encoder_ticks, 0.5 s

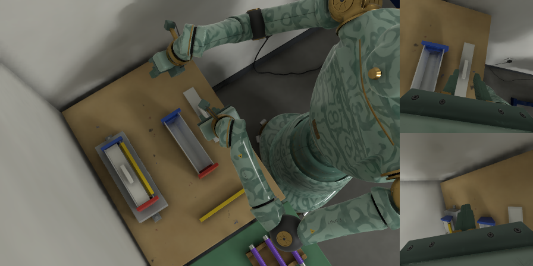R joints 43 20 -17 105 64 -125 136, 587 -250 1024, 58 -1 -82, -78 -32 -54, 0. L joints 67 10 -77 94 79 -77 31, 452 -115 943, 18 -52 -84, -94 -34 2, 34. Torso joints 356. Base. Camera 543 221 2206, -4 -22 -97, -98 21 -1
2539,2279,1856,3247,2775,620,3599,0,2806,2164,1173,3121,2946,1168,2403,34,356,0,0,2048

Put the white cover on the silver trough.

2539,2279,1856,3247,2775,620,3598,0,2783,2145,1161,3082,2908,1196,2377,34,356,0,0,2048
